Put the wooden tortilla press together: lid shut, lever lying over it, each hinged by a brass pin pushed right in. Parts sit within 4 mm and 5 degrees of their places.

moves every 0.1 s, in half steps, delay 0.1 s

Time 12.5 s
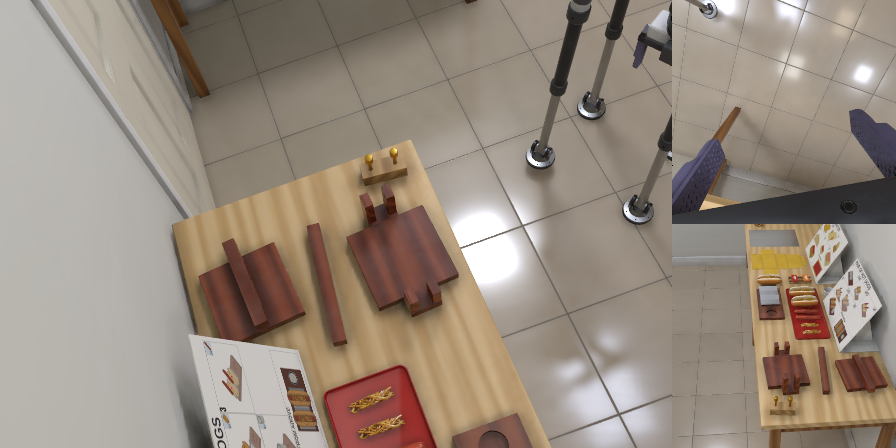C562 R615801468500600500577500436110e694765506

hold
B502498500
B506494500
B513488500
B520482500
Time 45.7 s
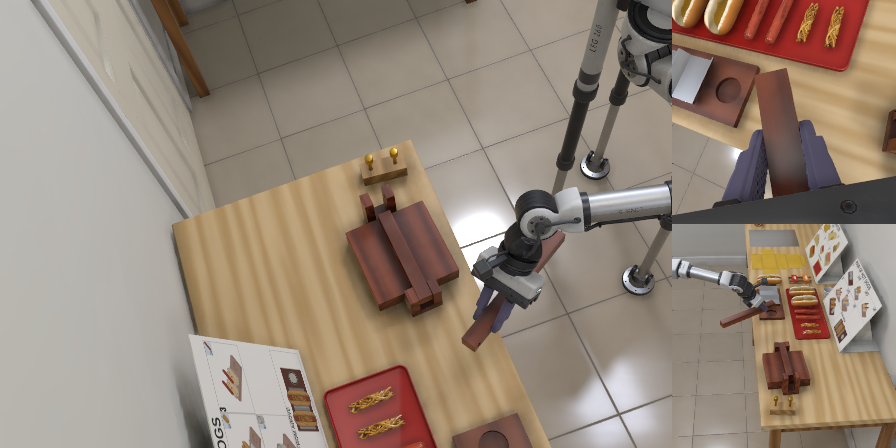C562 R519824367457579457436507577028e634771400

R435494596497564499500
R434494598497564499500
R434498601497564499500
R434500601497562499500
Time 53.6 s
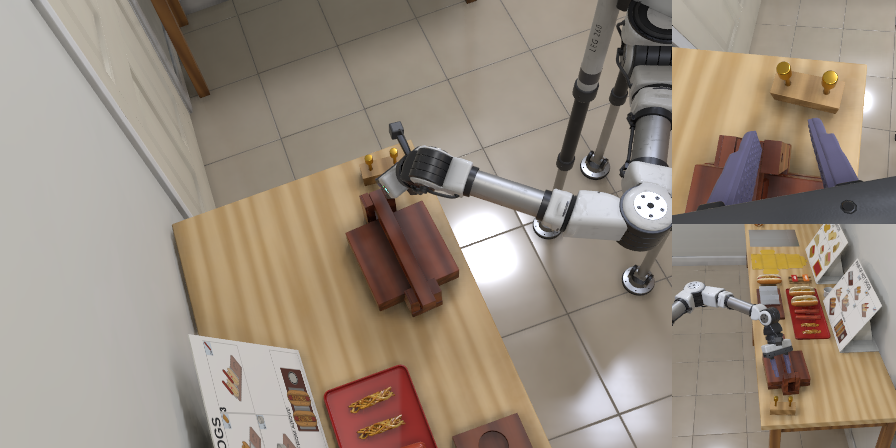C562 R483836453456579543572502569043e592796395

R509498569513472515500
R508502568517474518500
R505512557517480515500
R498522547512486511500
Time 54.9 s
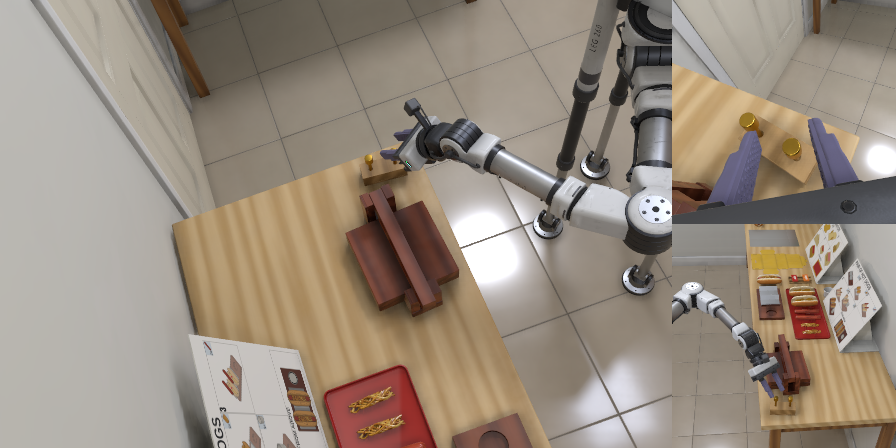C562 R483843469439567543558501582043e594799394

R501528504
R499524503499500498500
R498516501
hold
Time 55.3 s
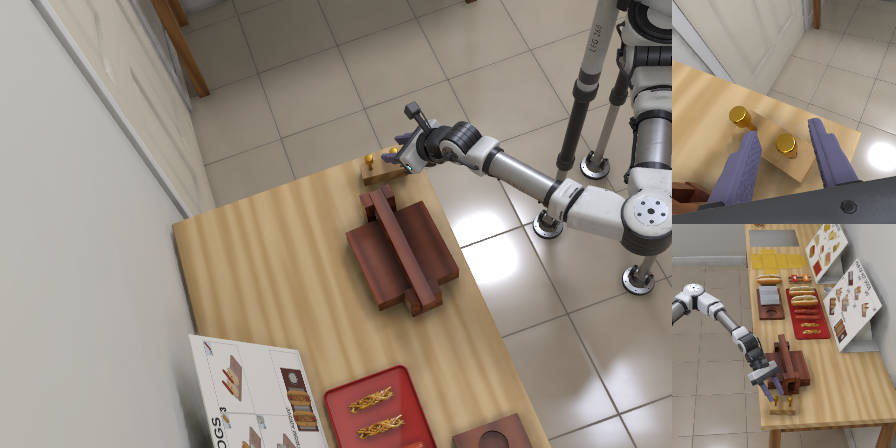C562 R483848470439568542558501582043e593801394

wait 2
R500500500500500500460
R500502500500500500460
R500502500500500500460
hold
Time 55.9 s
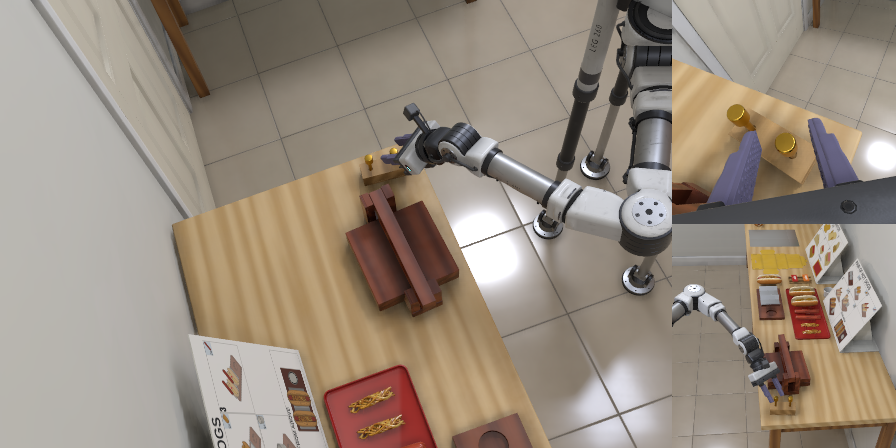C562 R483848470439568542558501582036e592801394

R500500500500500500464
hold
hold
hold
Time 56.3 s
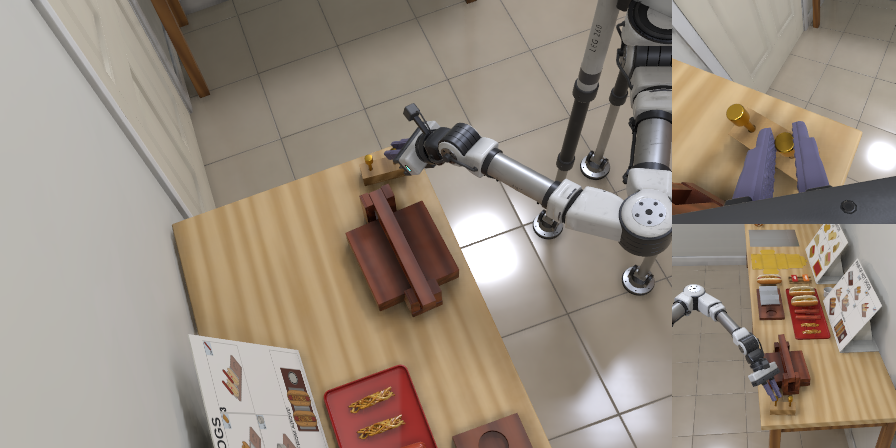C562 R483848470439568542558501582017e592801394

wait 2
R500492500
R500482500
R500464500498500501500
R499450498497502502500
R502432496490506507500
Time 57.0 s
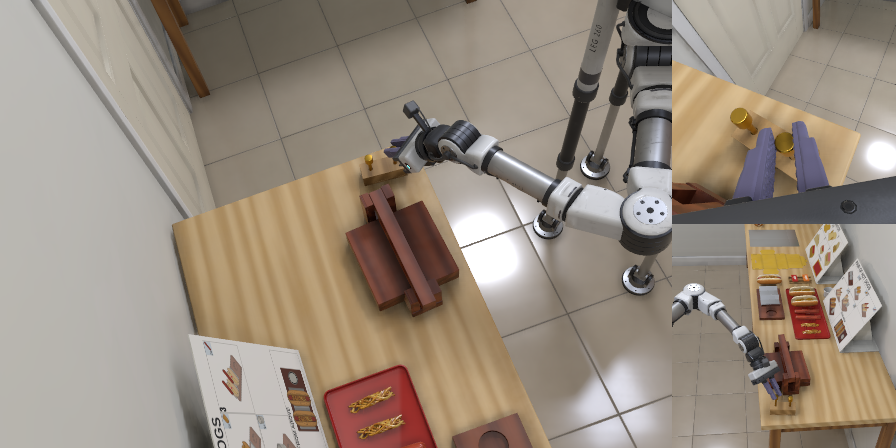C562 R483843470439568542558502582017e593797394

R505422489480514514500
R514418481468522520500
R518422470458528524500
R527434458455530526500
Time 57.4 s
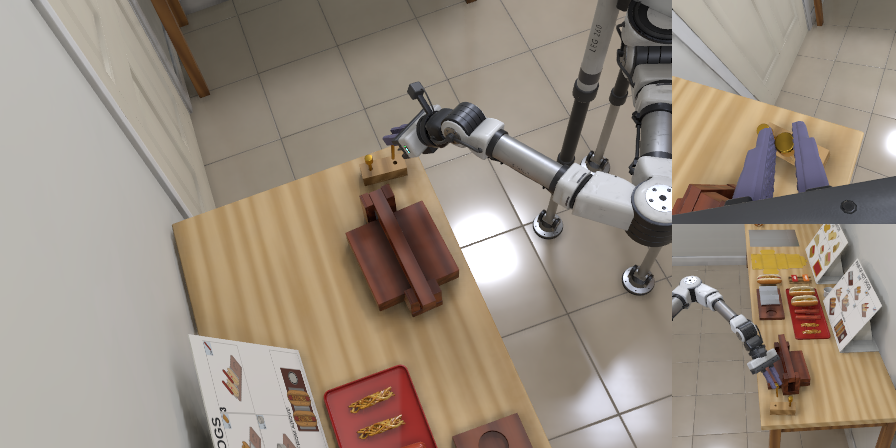C562 R485828467437568537565521573017e597786394

R534446447454532524500
R542462435453532523500
R548474428449532521500
R552488421450532519500
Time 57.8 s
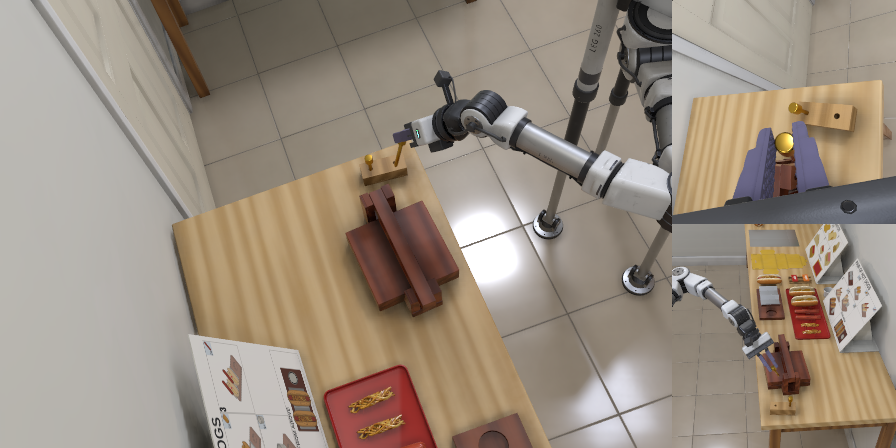C562 R492819456433569528572552546017e611782394

R556498416449532518500
R558510412450532515500
R559518409449532513500
R559530409447532512500
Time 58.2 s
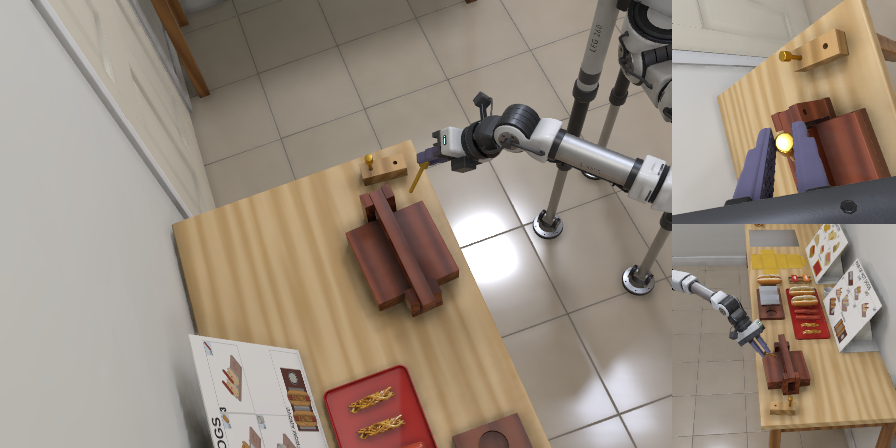C562 R504819439430569519571570508017e630785396

R558540407448532509500e591526520
R554548409448532509500e582526524
R549554413447532507500e575528524
R544560419447532505500e561534521
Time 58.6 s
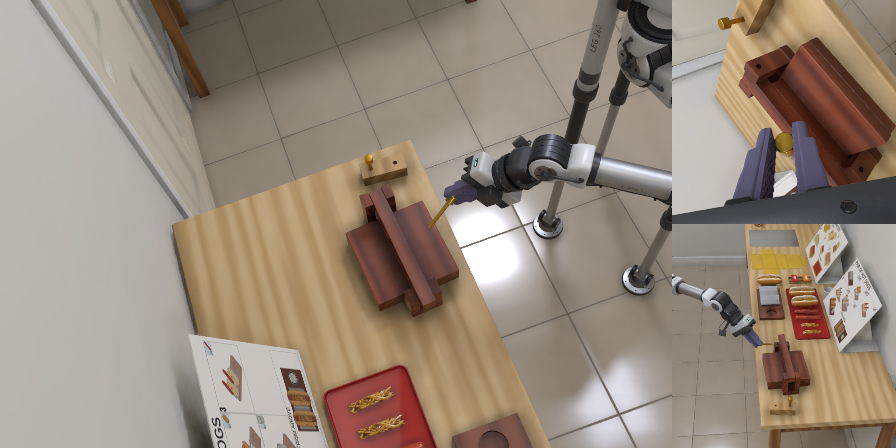C562 R515827421429570509564570467017e647791400

R540566424448532502500e545530520
R531572432447534500500e537524516
R523576441447534500500
R513578452450532498500
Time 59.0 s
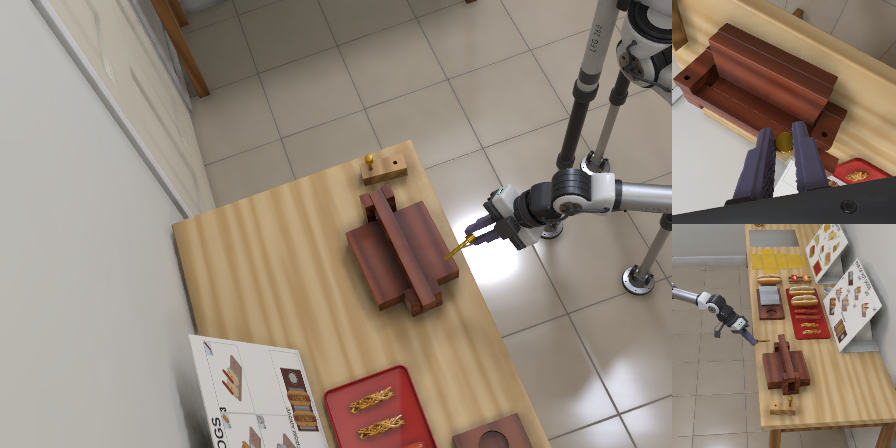C562 R523840407429571500551551431017e655797404

R504574463453528496500
R499558477463522496500
R497538485474514498500
R498518494487508499500
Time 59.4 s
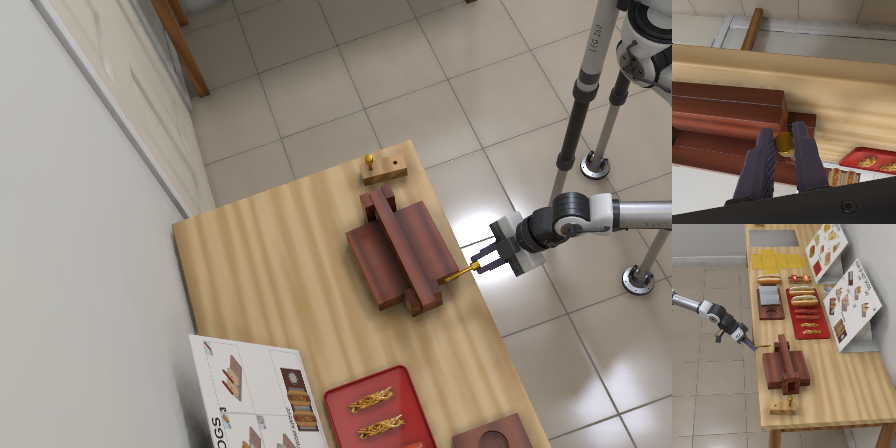C562 R524854400431571492537526411017e654799403

hold
R500500500
hold
hold
R499500498
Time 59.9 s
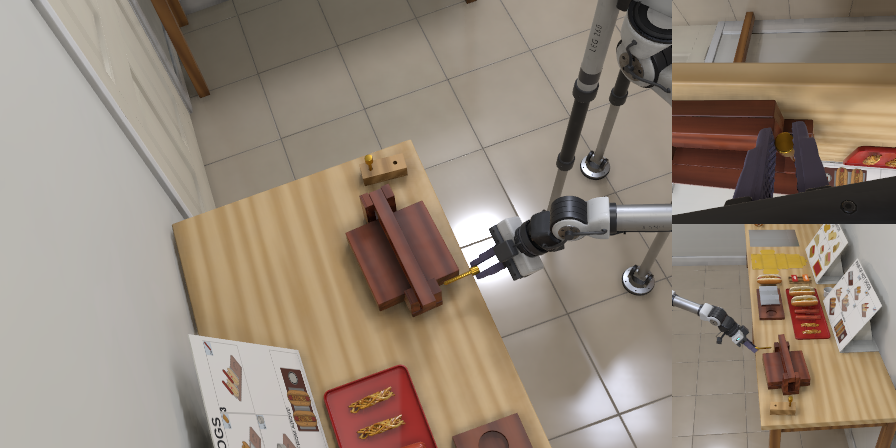C562 R524855400431572491536524410017e653799403

R496500498
R492500496
R491498494
R491498494
R489500495498498501500
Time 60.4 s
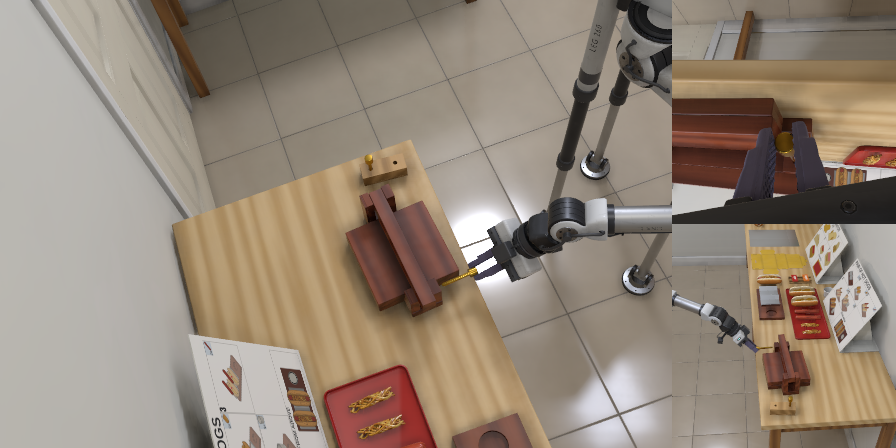C562 R522855399431572491536524410017e652799402

R489500495
R489500495
R489498495
R488500496
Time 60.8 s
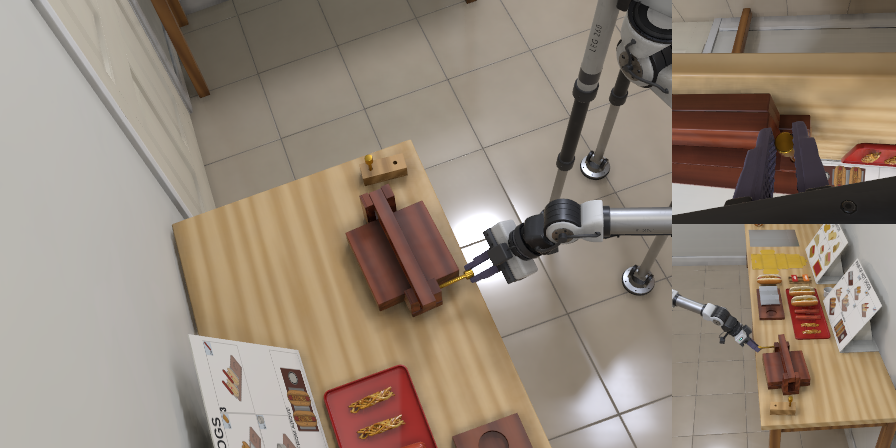C562 R520855398431571491536524410017e650800401

R487500495
R489500495
R489500495
R489500495
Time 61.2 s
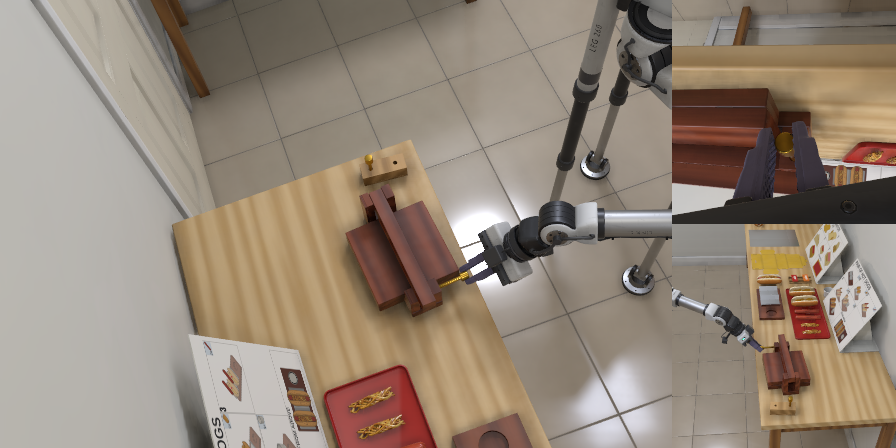C562 R517855397431571491536524410017e647800400

R488500496
R489498495
R489498495
R489500495
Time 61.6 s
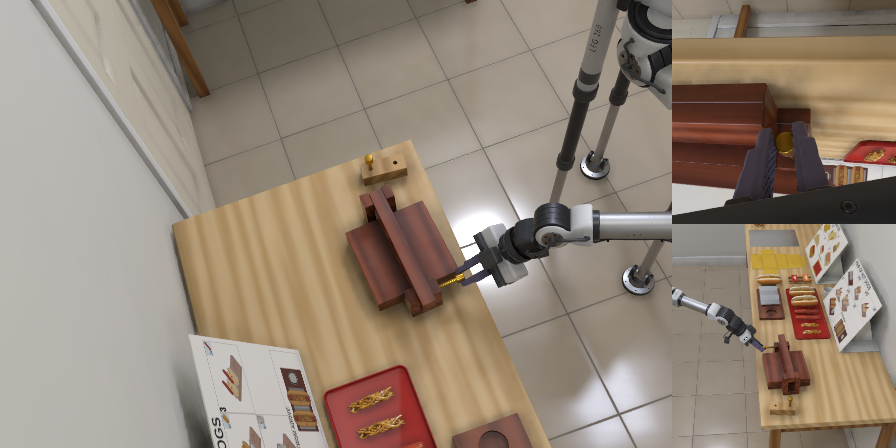C562 R515855396431571491536524410017e645800399

R489500495
R489500495
R489500495
R488500496
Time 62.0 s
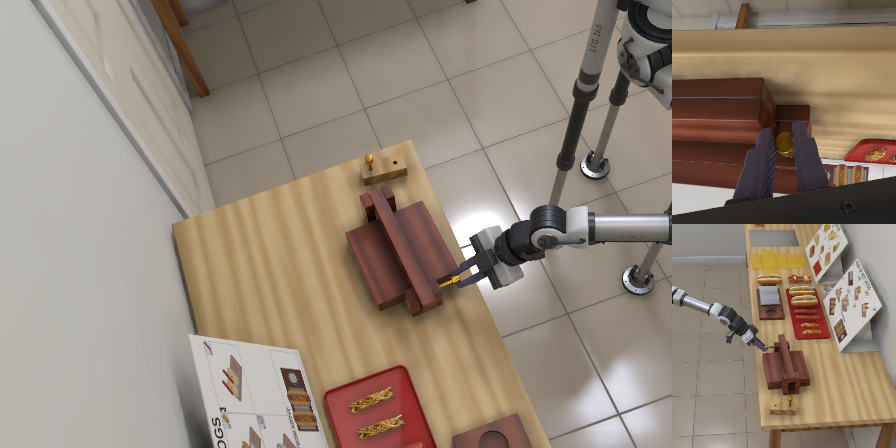C562 R513855395431571490537523410017e643800398

R488500496
R488498496
R489498495
R489500495
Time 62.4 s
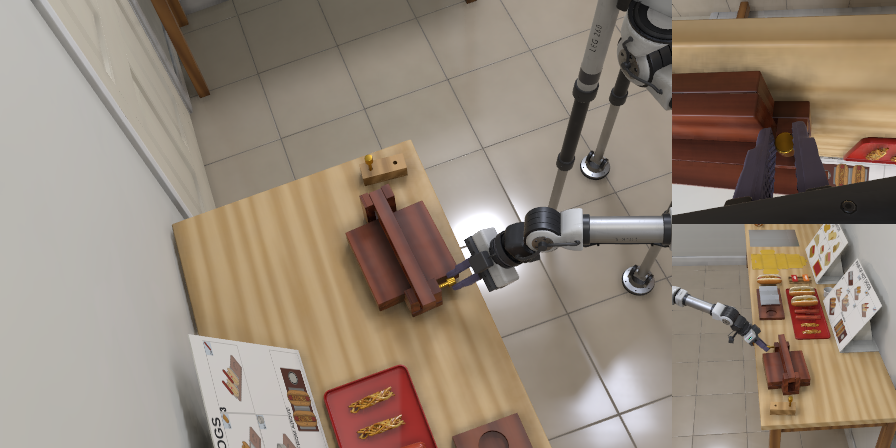C562 R511855394431571490537523410017e641800397

R489500495
R488500496
R488500496
R491500497
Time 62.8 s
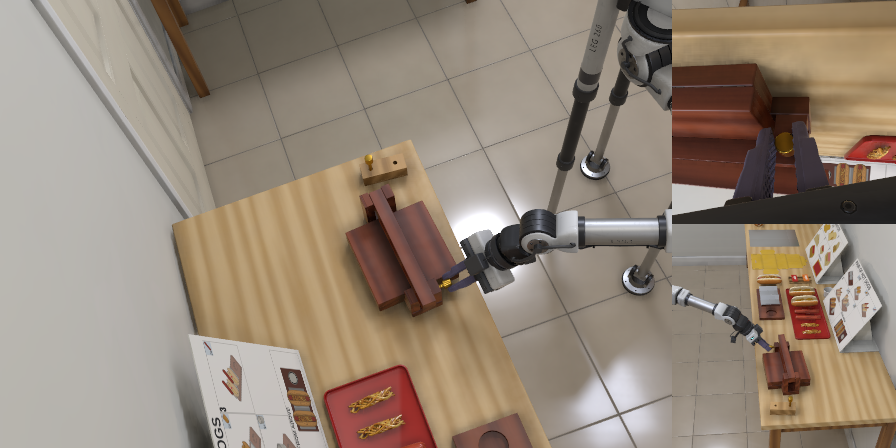C562 R509855393431571490537523410017e638800397

R491500497
R493498497
R493500497
R493500497
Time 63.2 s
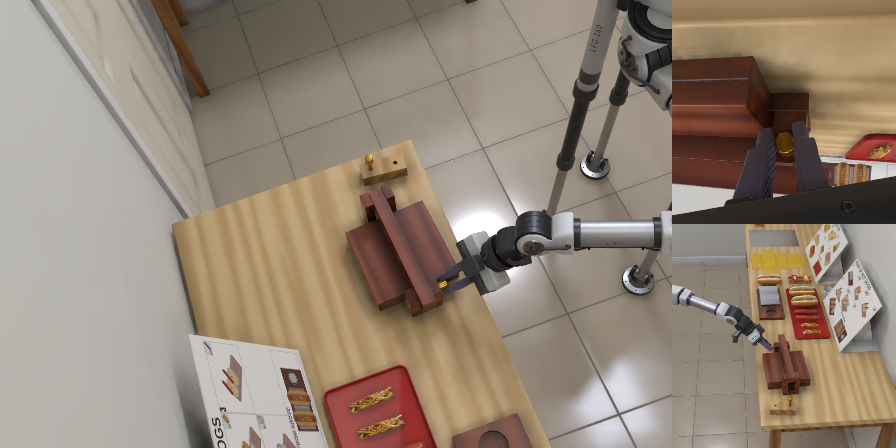C562 R507855393431571490537523410017e637800396

R493500497
R500500500
hold
hold
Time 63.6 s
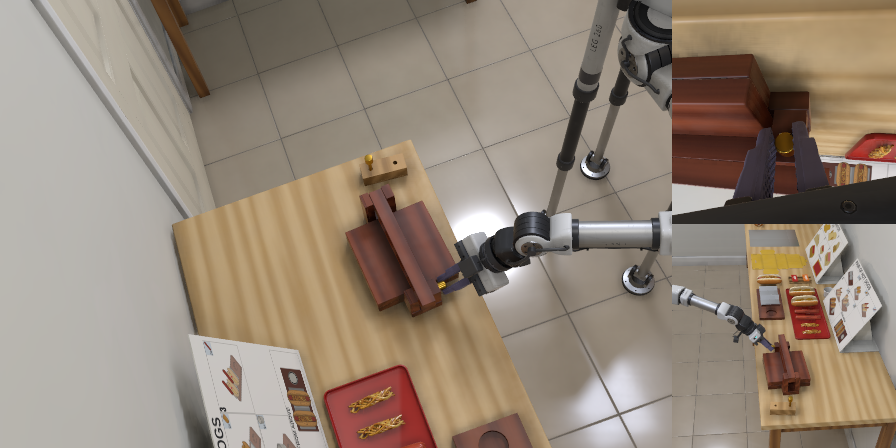C562 R507855392431571490536523410017e637800396

hold
hold
hold
R500500500500500500513
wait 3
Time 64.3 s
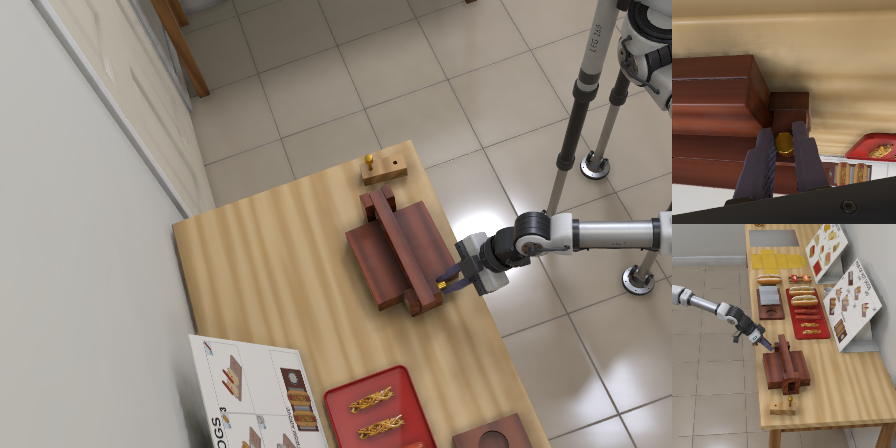C562 R507855392430571490536523410029e637800396

hold
hold
R508492502
R515484504503500501500
R523468506508494502500
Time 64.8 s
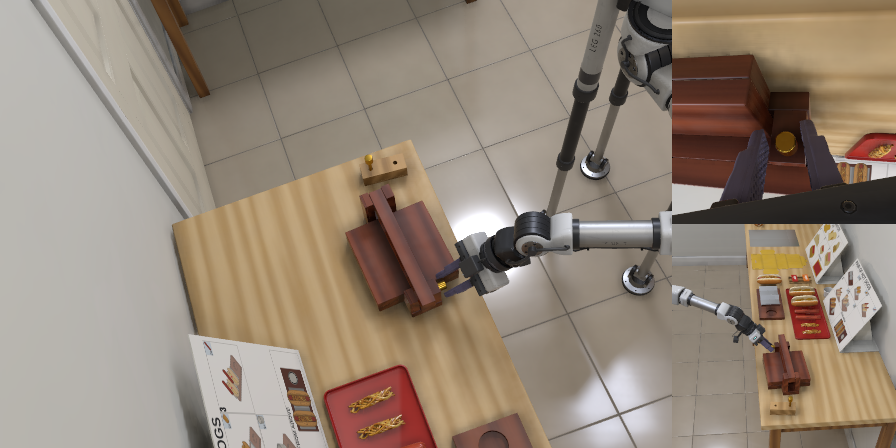C562 R508854393430571491536524410030e638799397

R527456508517488503500
R522446514528478505500
R513442523536472507515
R499442534544466508500
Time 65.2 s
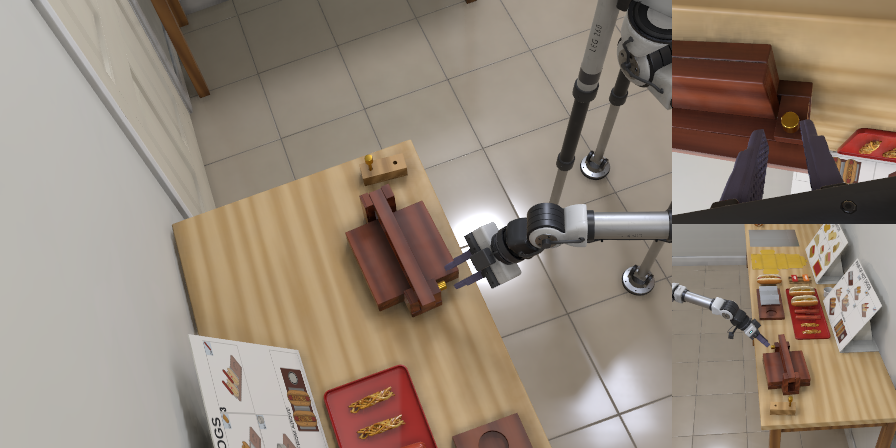C562 R512845395429570493545537419030e644797399

R491444543549466508500
R483450553551466507500
R477452562549466505500
R471456571549466505500
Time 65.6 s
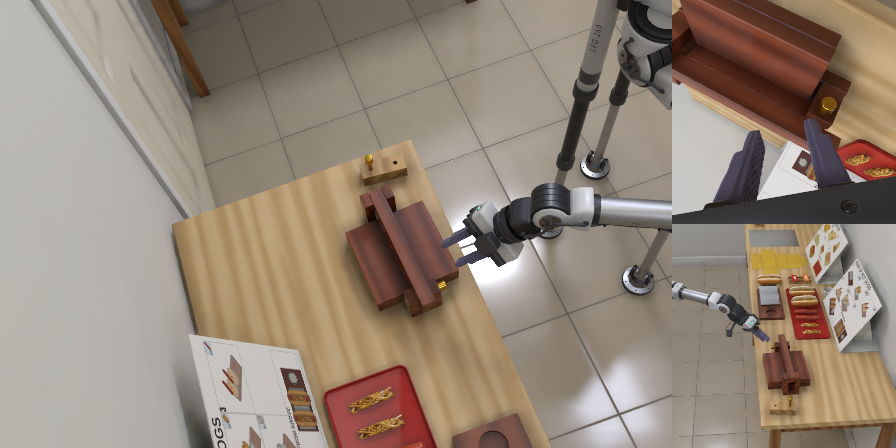C562 R510834404426568498558562448045e642797398

R466460574549466505500
R462466579551466504500
R457468583552466501500
R453474588552466501500
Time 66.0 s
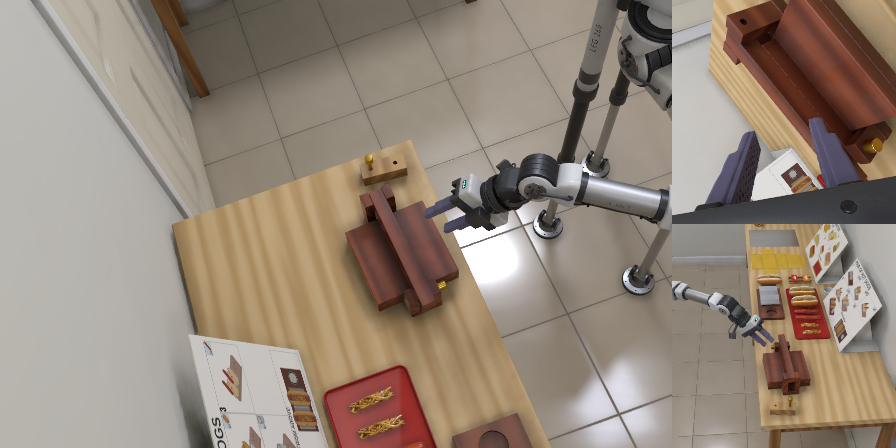C562 R503827419424565503564576487045e633798395

R451478587552468501500e419524488
R451486587553468500500e420534489
R451490587553468500500e412540495
R451496584554468497500
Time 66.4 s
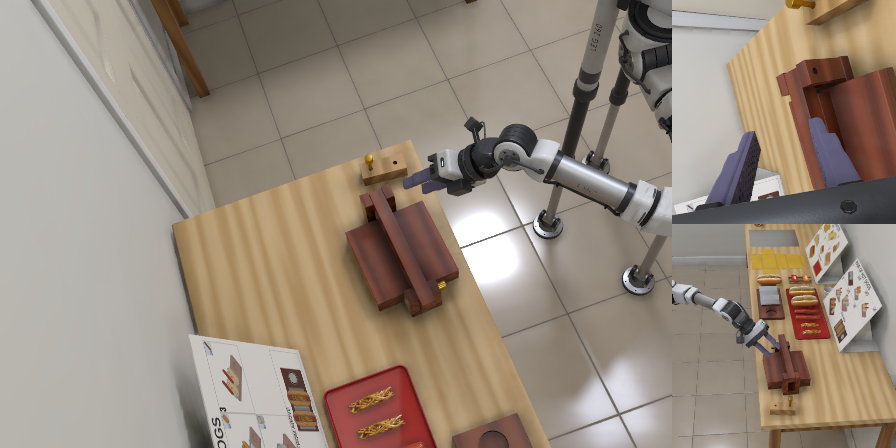C562 R493823436422562509562573528045e616804393

R452502582554470497500
R452506574554470494500
R457516571554470494500
R458522563554470494500
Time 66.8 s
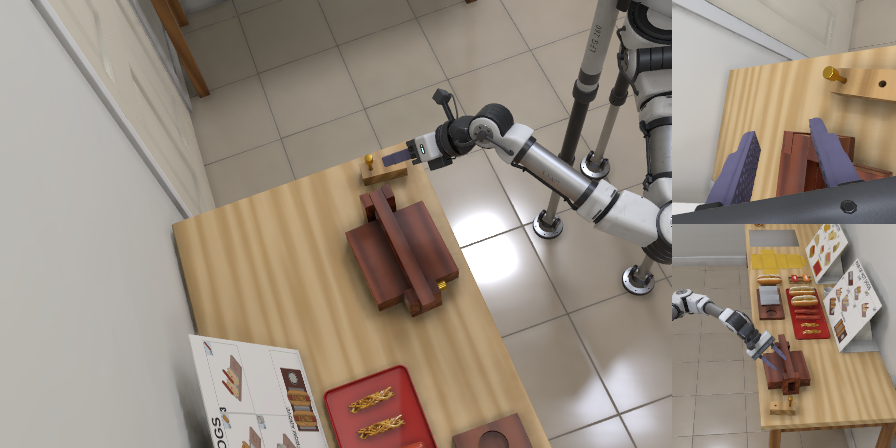C562 R482824454421559516552551569045e599813394

R462530555555472492500
R467538547555472492500
R472546536554474490500
R475554527545478491500
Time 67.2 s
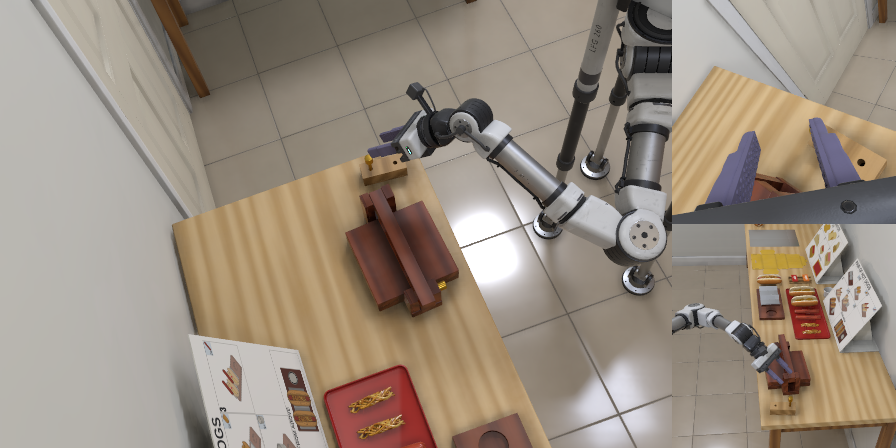C562 R475830463420556521540522589045e590828400

R476556519534482493500
R482548512519490496500
R488536508509496499500
R494518502
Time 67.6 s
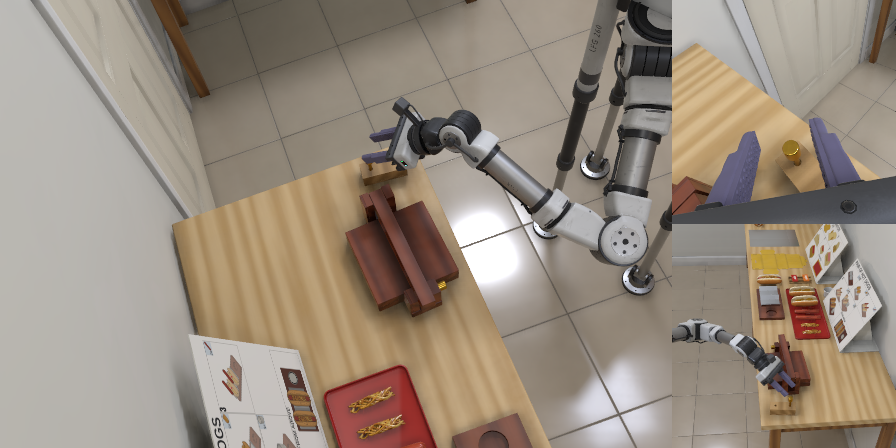C562 R471840466420555525531502595045e589839405

hold
hold
hold
R499506498
R497514499
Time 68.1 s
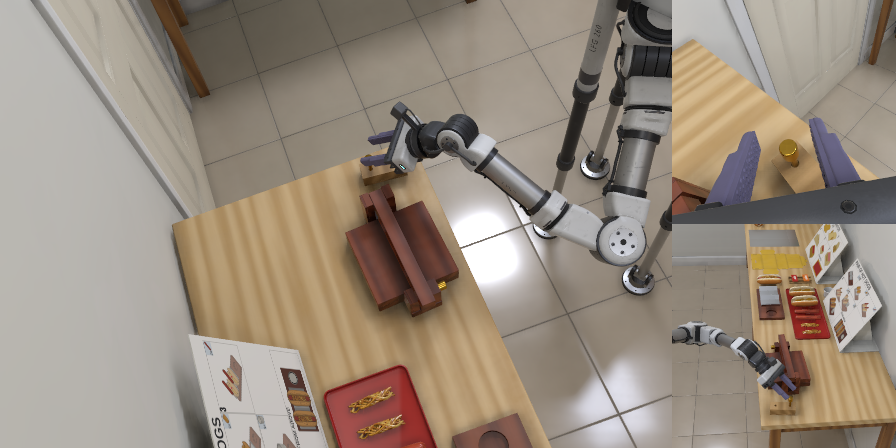C562 R470842466420554525531501595045e589840405

R494524499502500499500
R494528502
R496524501
R497516502
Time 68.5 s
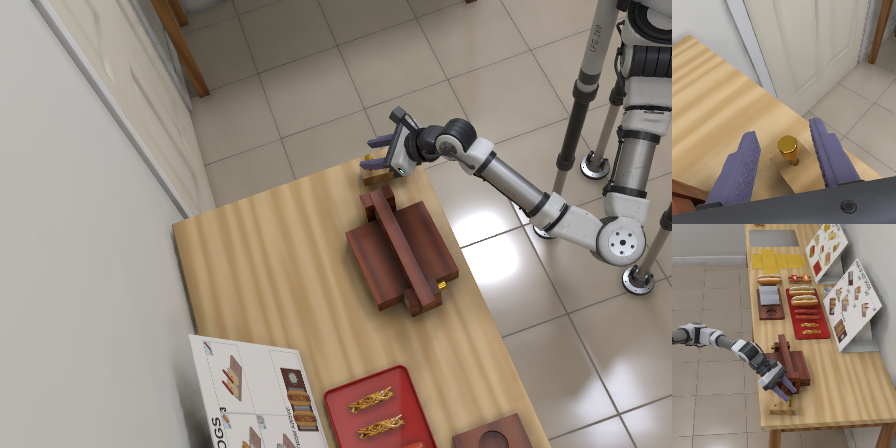C562 R469847466420555526531500595045e589842406

R497506499
hold
hold
R500500500500500500460
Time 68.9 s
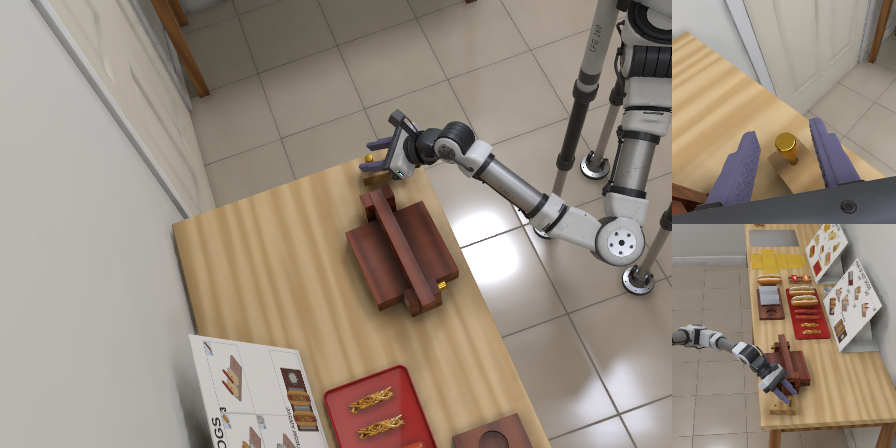C562 R469848466420555526531500595045e589843407

R500500500500500500460
R500500500500500500460
hold
R500500500500500500460
R500500500500500500473
hold
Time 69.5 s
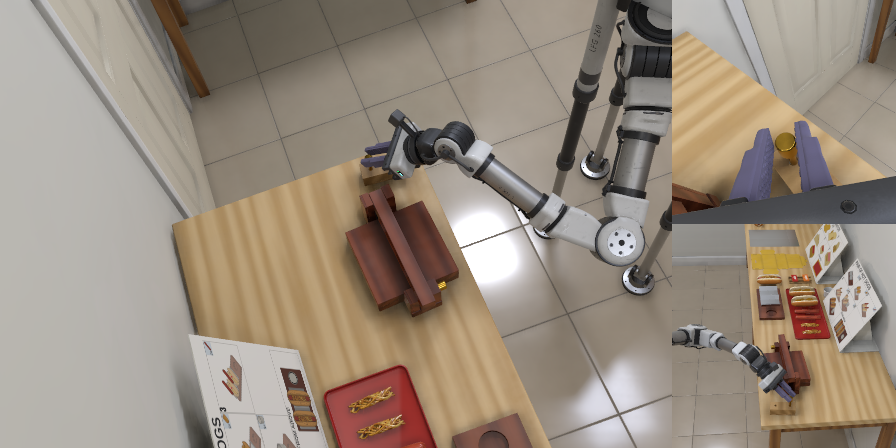C562 R469848466420555526531500595017e589843407

hold
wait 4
R500492500
R500482500
R502464499497500499500
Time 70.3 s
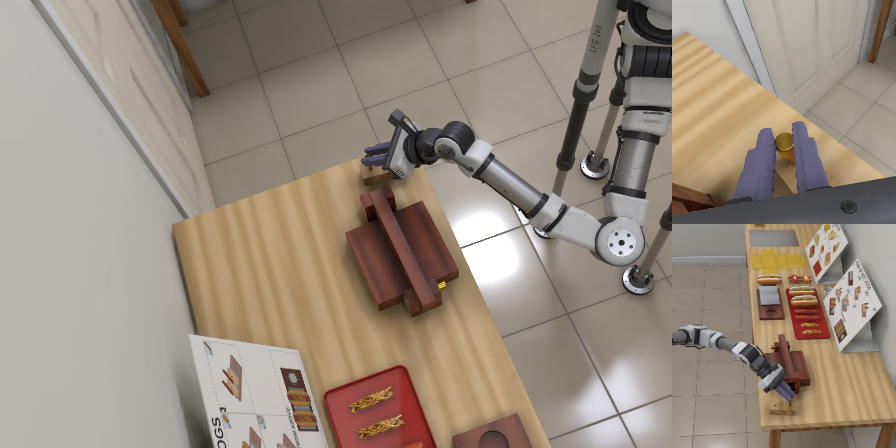C562 R469846466420555526531500595016e589842406

R503448501496502501500
R507428500486508500500
R512416499472516502500
R518410498459524504500
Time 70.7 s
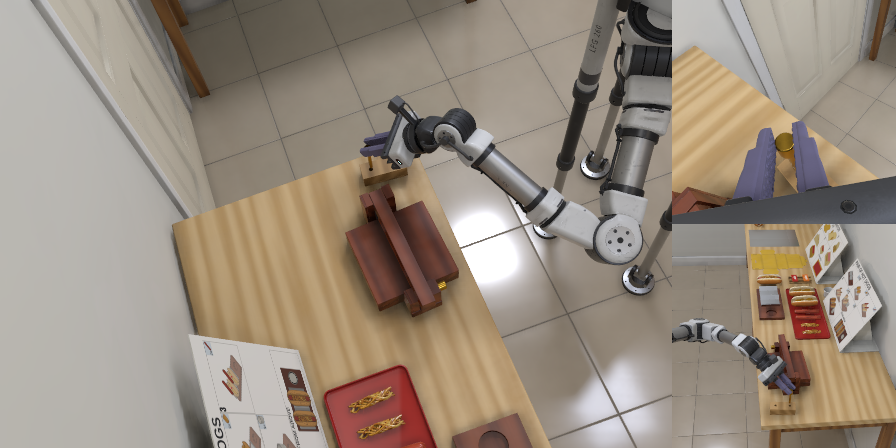C562 R470833466421557524536510593016e585831402

R523412499450530505500
R527418496447532505500
R528428495446534503500
R528442495448534502500
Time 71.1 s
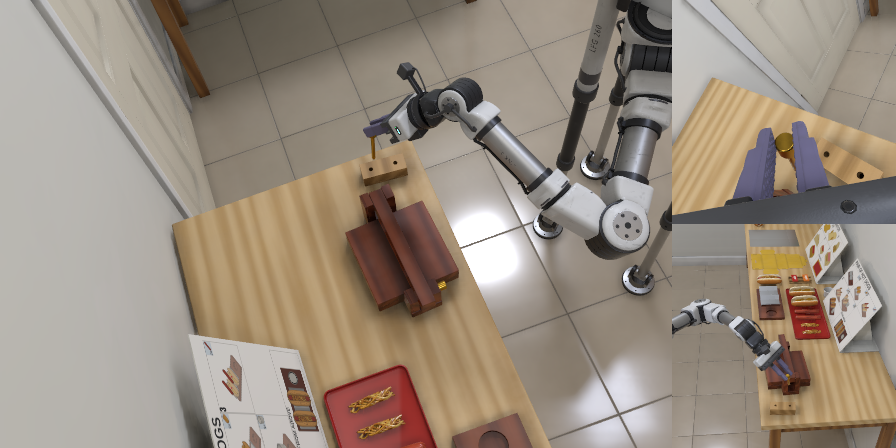C562 R475817465425563519553541574016e583809397

R530452494447536500500
R529464492447536500500
R530472491447536500500
R530484491448536499500
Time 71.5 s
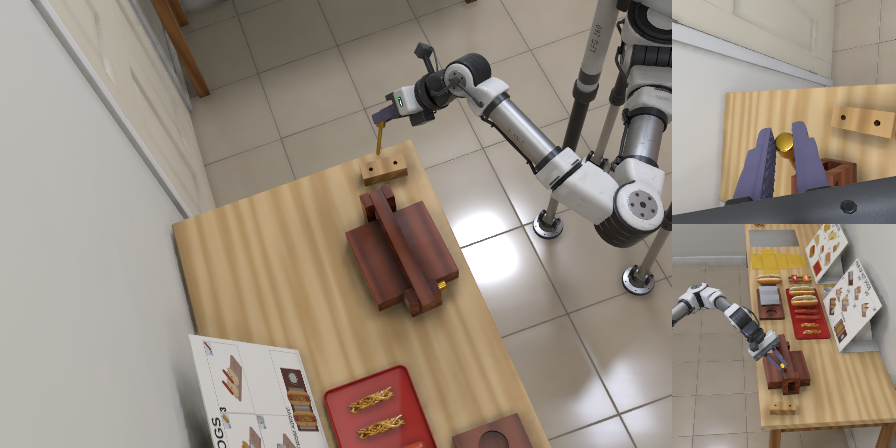C562 R482808464429570512569564535016e585793396

R531492489450538498500
R531502489449538496500
R531510489449538496500
R530522487449540493500
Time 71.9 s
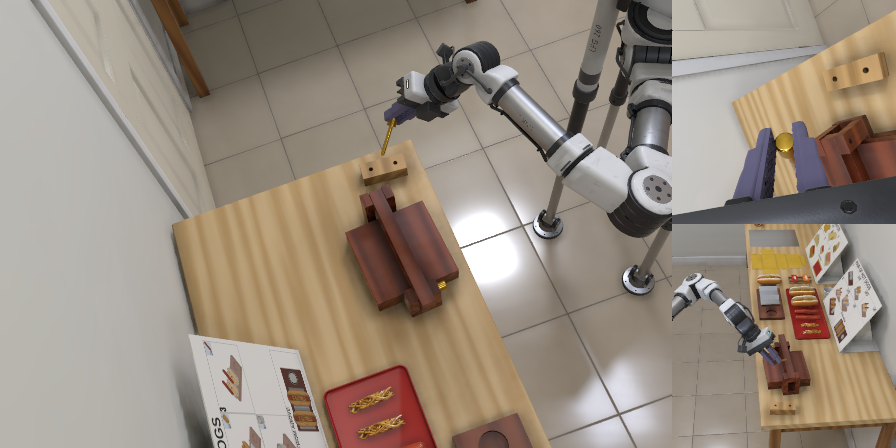C562 R488809462434575504574567492016e589784397

R530530484451540492500
R532542483450542491500
R532552483450542491500
R531562481449542489500
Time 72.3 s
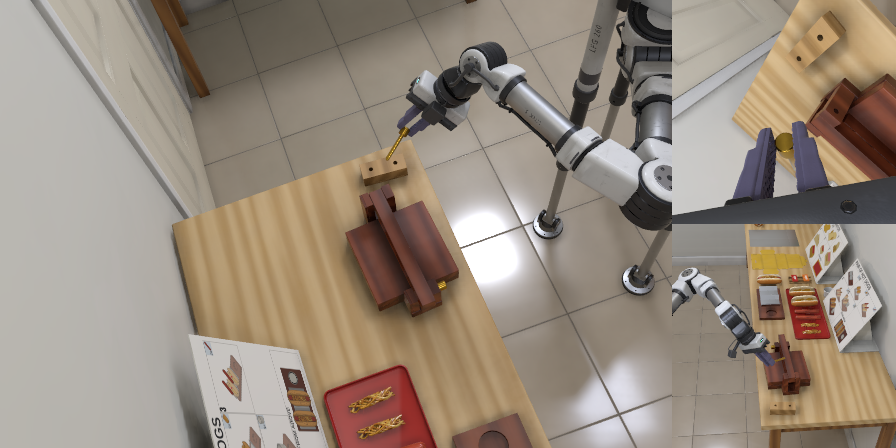C562 R495818459439579496570551450016e593779397

R530570480450544488500
R529580475451544485500
R526590475453544484500
R526594477453542484500
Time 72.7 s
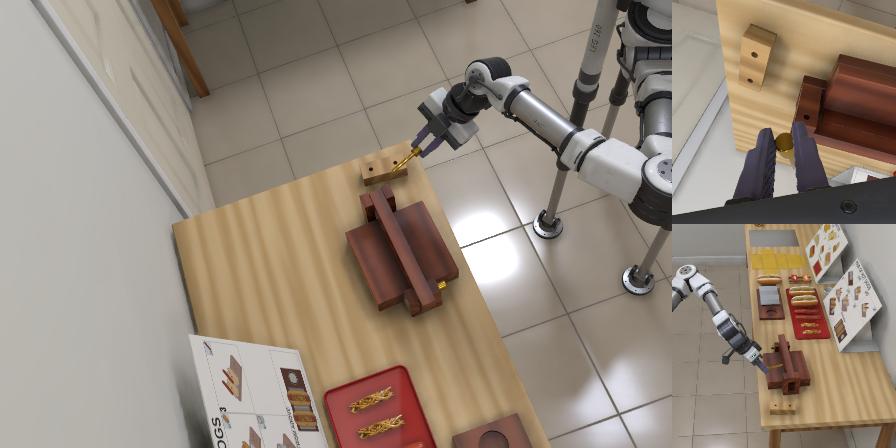C562 R500832455444582488556526421016e594776397

R524592479457540483500
R519572482469530487500
R511550488480520492500
R504524495489510495500
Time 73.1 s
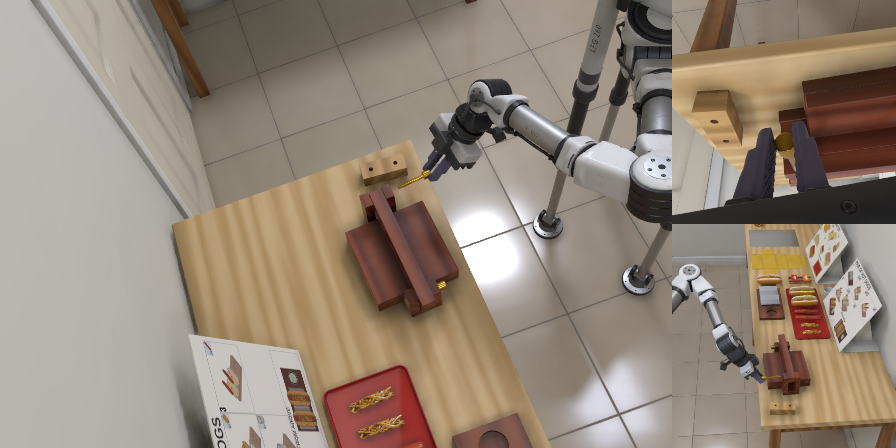C562 R503847451448583480538502408016e592776398

R502508499
hold
hold
R497500499501498502500
R494500499
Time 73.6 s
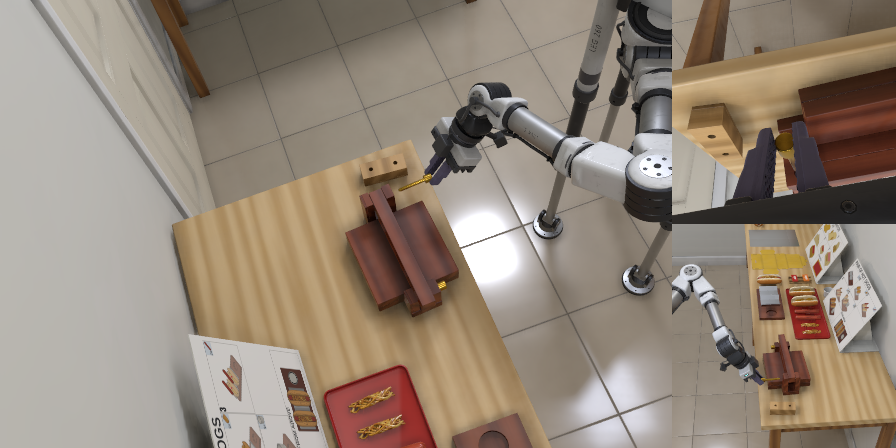C562 R504848451449584480537500407016e591775398

R492500498
R489498498498498501500
R488498496
R488500496
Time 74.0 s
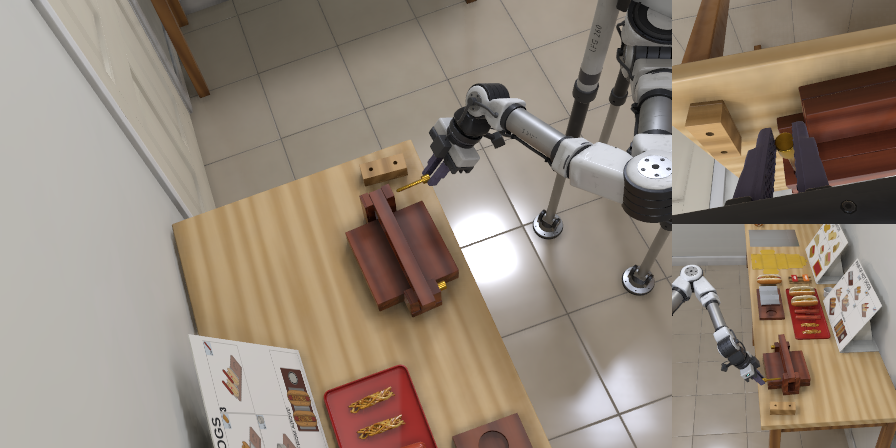C562 R501848450449583478538500408016e589776398

R489500495
R489500498
R488498496
R488500496
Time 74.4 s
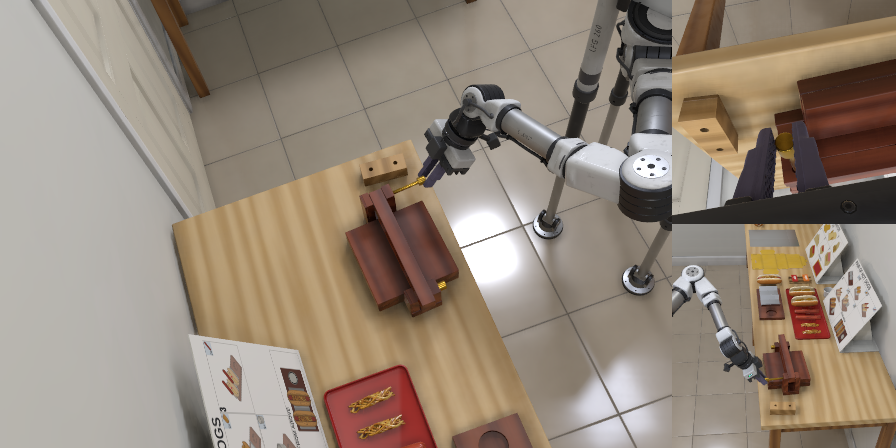C562 R499848450449583478538500408016e588776399

R489500495
R489500495
R489498495
R489500495
